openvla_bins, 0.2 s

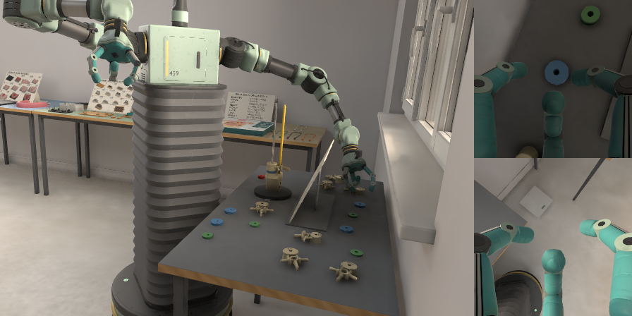R -306 -182 983, 8 93 -36, -99 13 11, 50, tips 0 -34 139, 39 22 147, 18 -10 95. L 463 124 1500, 8 91 -42, -87 -14 -47, 48, tips 0 32 138, 38 -22 147, 18 11 95. Base. Camera 523, 5 -97 -25

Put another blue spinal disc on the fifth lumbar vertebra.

128 128 128 128 128 128 90 128 128 128 128 128 128 128 128 128 128 136 127 128 130 129 86 128 128 127 128 128 128 128 128 128 128 128 128
